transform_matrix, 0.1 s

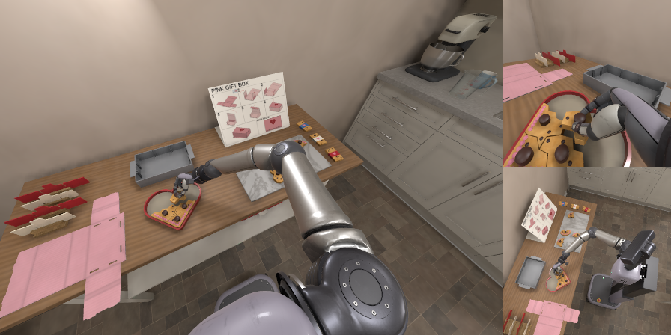R 551 97 63, -29 65 -70, 91 41 0, 9, tips 13 24 105, 13 53 106, 5 37 57, -8 35 51. Base. Camera 120 -33 662, 56 -26 -79, -42 -91 0
matrix: -0.288 0.913 -0.290 0.551 0.641 0.408 0.650 0.097 0.711 0.001 -0.703 0.063; gripper: 0.009; thumb: 0.013 0.024 0.105; index: 0.013 0.053 0.106; middle: 0.005 0.037 0.057; ring: -0.008 0.035 0.051
base: 0.000 0.000 0.000

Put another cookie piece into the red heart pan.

matrix: -0.289 0.912 -0.292 0.551 0.641 0.411 0.649 0.097 0.711 0.001 -0.703 0.051; gripper: 0.000; thumb: 0.014 0.029 0.104; index: 0.014 0.047 0.104
